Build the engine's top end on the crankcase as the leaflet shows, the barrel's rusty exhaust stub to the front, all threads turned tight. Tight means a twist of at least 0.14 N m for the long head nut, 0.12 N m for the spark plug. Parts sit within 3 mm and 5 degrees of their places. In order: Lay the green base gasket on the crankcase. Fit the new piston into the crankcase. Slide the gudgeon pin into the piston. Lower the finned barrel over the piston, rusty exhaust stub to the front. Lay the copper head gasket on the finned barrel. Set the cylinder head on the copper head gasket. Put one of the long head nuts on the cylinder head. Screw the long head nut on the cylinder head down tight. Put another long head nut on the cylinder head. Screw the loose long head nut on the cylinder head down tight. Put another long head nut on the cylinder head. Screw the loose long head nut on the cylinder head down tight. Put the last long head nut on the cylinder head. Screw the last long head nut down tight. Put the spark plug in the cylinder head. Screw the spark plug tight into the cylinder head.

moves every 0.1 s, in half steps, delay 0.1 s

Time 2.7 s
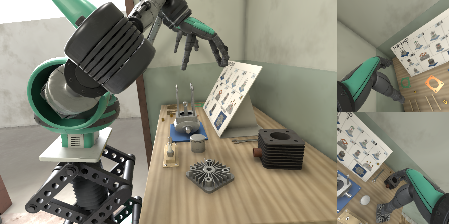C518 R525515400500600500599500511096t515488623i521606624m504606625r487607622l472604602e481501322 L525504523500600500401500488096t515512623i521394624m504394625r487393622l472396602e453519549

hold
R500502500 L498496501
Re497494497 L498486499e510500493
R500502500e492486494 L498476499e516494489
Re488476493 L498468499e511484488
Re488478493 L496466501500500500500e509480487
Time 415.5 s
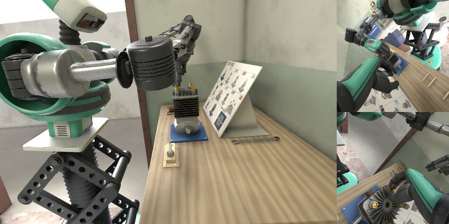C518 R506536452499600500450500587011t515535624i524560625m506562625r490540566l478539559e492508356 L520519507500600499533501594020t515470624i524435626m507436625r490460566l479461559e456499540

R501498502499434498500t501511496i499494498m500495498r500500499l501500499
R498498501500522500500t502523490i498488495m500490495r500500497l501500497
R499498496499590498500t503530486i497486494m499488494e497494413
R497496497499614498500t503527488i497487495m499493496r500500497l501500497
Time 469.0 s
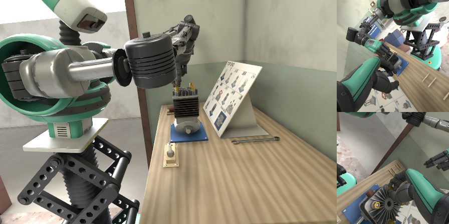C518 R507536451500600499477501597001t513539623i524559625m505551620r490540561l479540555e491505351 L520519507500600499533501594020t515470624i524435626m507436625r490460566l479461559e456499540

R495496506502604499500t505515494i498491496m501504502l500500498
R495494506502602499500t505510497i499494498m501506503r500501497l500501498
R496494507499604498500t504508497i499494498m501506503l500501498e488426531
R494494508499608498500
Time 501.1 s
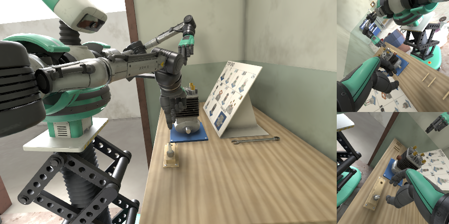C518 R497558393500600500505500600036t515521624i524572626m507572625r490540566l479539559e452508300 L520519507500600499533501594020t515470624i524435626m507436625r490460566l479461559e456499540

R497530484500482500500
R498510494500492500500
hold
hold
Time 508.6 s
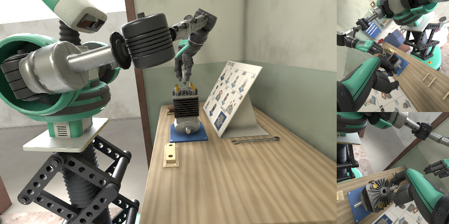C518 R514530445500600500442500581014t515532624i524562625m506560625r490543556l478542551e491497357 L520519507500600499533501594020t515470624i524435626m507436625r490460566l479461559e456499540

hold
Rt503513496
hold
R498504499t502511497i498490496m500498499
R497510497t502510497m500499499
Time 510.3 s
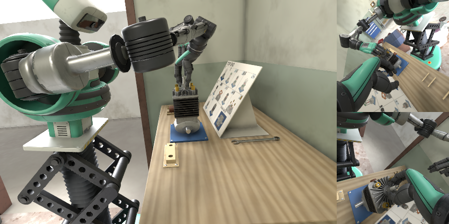C518 R514536444500600500442500581013t515532624i524562625m506560624r490543556l478542551e491499355 L520519507500600499533501594020t515470624i524435626m507436625r490460566l479461559e456499540

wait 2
R500504500
R500506500
Rt504515495i497488496
Rt504518494i497487496m500497499
Rt504520493i497486495m500495498
Rt504521492
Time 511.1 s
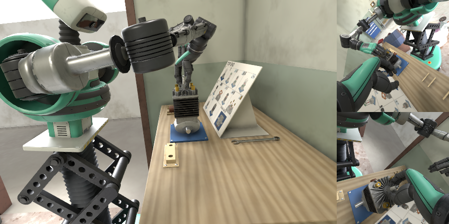C518 R514536444500600501442500581013t515533624i523562625m506560624r490543556l478542551e491500355 L520519507500600499533501594020t515470624i524435626m507436625r490460566l479461559e456499540

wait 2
R500504500498546501500t504517495i498488496m500497500
R499502498498592501500t504514496i498489497m500499500e478462427
R497500497500610500500t503512496i499491497m500500501
R496500499502608499500t503508498i499493498m500501500
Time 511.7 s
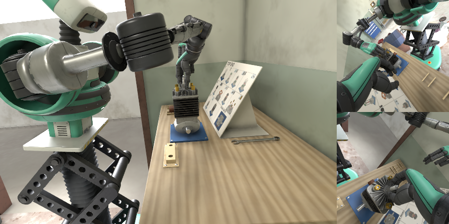C518 R514536444500600499470501595013t515533624i523562625m506560625r490543556l478542551e489496348 L520519507500600499533501594020t515470624i524435626m507436625r490460566l479461559e456499540

R496498501502602499500t502505499i499494498e458408473
R494498502502596499500t503504499i499495499r500499501l501499501e452388502
R494498502500594500500
R494496502500594500500t503506499r500499501l501499501
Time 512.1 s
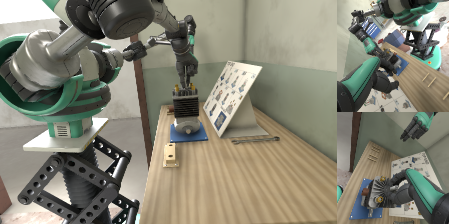C518 R514536444500600500542500591015t514532624i523562625m506561625r490543556l478542551e481478341 L520519507499600499533501594020t515470624i524435626m507436625r490460566l479461559e456499540

R495496504500596500500e459416566
R495496504500604500500i499494498m500498499
R495496506499612498500i499495498
R495494506499616498500t503505499i499496499m500499500
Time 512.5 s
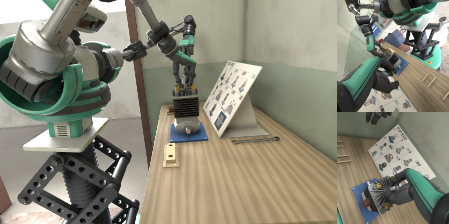C518 R513536444499600500591501542015t514532624i523562626m506562625r490542557l479541552e473461354 L520519507499600499533501594020t515470624i524435626m507436625r490460566l479461559e456499540

R495494506499612498500t503504499r500500501l500500501
R495494506499574498500r500500502l500500502e498504571
R497496505498530501500t503503499i500496499m500499499
Ri500497499r500499502l500499502
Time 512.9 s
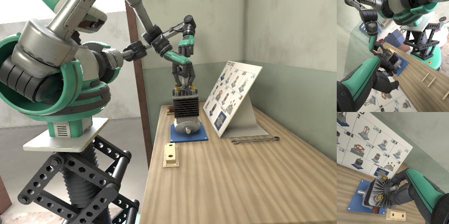C518 R513535444500600500595500469017t515532624i523563626m506564626r490542559l478541553e471458373 L520519507500600499533501594020t515470624i524435626m507436625r490460566l479461559e456499540

R498496501500500500500t501502500
Rt501505499i499495498m500495498
Rt501509498i499493498m500494498r500500499l501501499
Rr500501498l501501498
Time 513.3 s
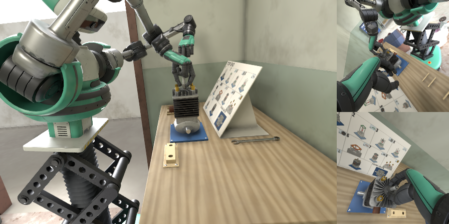C518 R513535444500600500595500469017t516531624i524563626m506564626r490541560l478540555e471458374 L520519507500600499533501594020t515470624i524435626m507436625r490460566l479461559e456499540

Rt501508498r500501497
R498498501500504500500t500506498i499495498m500496498l500501498
R499498502500542500500m500497499e524530526
R501498502500586500500t500505499i499496499e548568550
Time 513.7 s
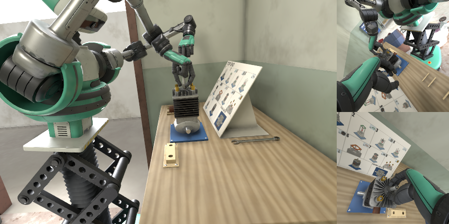C518 R513535444500600500594500465016t516531624i524562625m507563626r490542557l479541552e472460376 L520519507500600499533501594020t515470624i524435626m507436625r490460566l479461559e456499540

R502498501501610502500t501507498i499495499m500495498e556592563
R502500499501610502500e551602558
R498500499498574501500t500502499i500499499m500498499
R496500499498530501500t500499500i500502500m500501500e510532520
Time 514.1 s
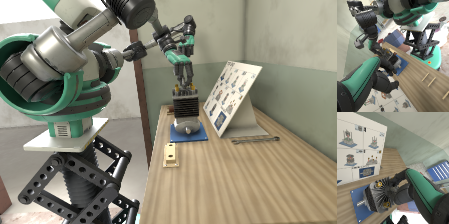C518 R514535445500600501552501415014t515533624i523561625m507564626r490542557l478542552e481475385 L520519507500600499533501594020t515470624i524435626m507436625r490460566l479461559e456499540

Rt500498500i500503500
Rt500497500i500503500m500502500
Rt500497500i500503500m500502500
Rt500496500i500503500m500503500
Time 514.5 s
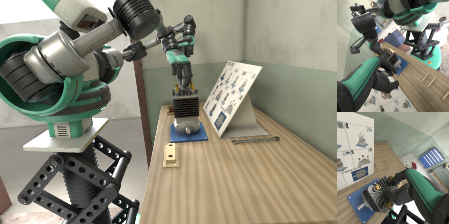C518 R513535445500600500540500408020t515530624i524565625m507566626r490542557l478542552e482479387 L520519507500600499533501594020t515470624i524435626m507436625r490460566l479461559e456499540

Ri500503500
Ri500501500r500499502l500499501
Rr500499504l500500503
Rm499499499l500498505
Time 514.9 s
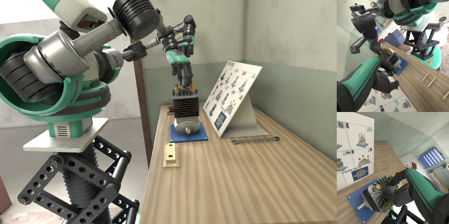C518 R513535445500600500541500409026t515527624i524567625m507569626r490541558l478541552e482479387 L520519507500600499533501594020t515470624i524435626m507436625r490460566l479461559e456499540

Rl500499503
Rr500500502
Rl500500502
Rr500500502
R499500498500496500500r499500502
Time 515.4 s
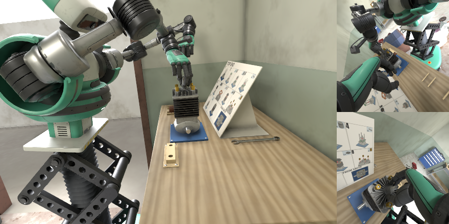C518 R513535445500600500541500409025t515527624i524567625m506567625r490541563l478540558e482479387 L520519507500600499533501594020t515470624i524435626m507436625r490460566l479461559e456499540

R499500498500458500500l501500501
R501502498500414500500r500500502e516496435
R499500498501390498500l501500501
R499500498502386499500l500499501e509490403
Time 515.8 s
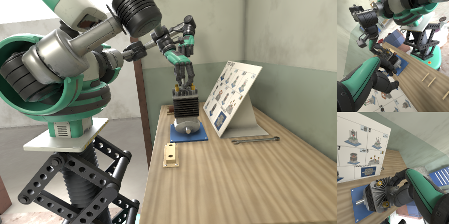C518 R514535444500600500580500440025t515527624i524567625m506567625r490541565l479540559e485478376 L520519507500600499533501594020t515470624i524435626m507436625r490460566l479461559e456499540

R499498498500386500500r500499501
R499498498500386500500
R499500498502384499500
R501502496502386499500
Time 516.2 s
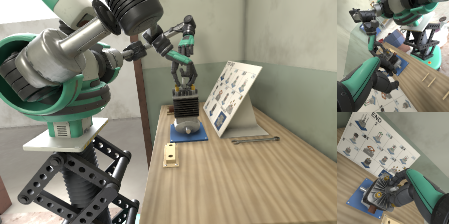C518 R513535444500600500600501509025t515527624i524567625m506567625r490540566l478539560e485479360 L520519507500600499533501594020t515470624i524435626m507436625r490460566l479461559e456499540

R501502496500388500500
R501502498500390500500
R502502499502394499500e503558460
R504502499502398501500
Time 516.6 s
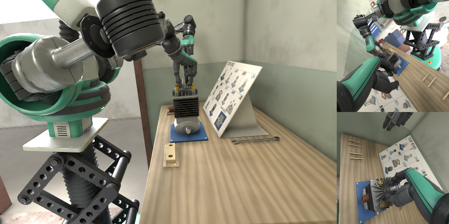C518 R513536444501600499554501584025t515527624i524567625m506567625r490540566l478539560e486493340 L520519507500600499533501594020t515470624i524435626m507436625r490460566l479461559e456499540

R504500501501396502500e517574509
R504502501501390502500
R502504501501386502500t500503500i500496500m500495500
R501502502500384500500
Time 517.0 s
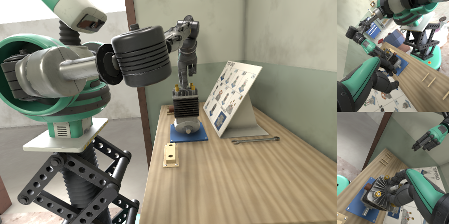C518 R514536444500600500479500598024t515527624i524566625m506566625r490540566l478539560e490506347 L520519507500600499533501594020t515470624i524435626m507436625r490460566l479461559e456499540

R499502502500384500500i500498500m500495500
R499500502500384500500t500503501i500501500
R498500501502434499500t500504499i499497499m500498499
R500500500499522498500t501518494i498489497m500491496r500500498l501501498e499496475
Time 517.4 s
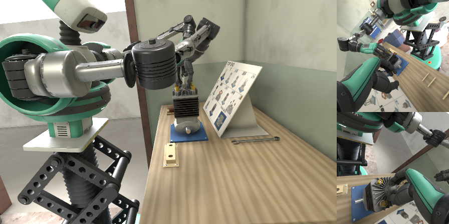C518 R514536445499600501420499560018t515530625i524565625m506562625r490540566l478539560e493509366 L520519508500600499533501594020t515470624i524435626m507436625r490460566l479461559e456499540

R501500496498590499500t503530487i498483494m499486493r500500497
R498496494500614500500t503525490i498487496m500490496r500500497l501500497e485488394
R497496497502616499500t504523491i498486496m500490496r500500497l501500497
R496494499502612499500r500500497
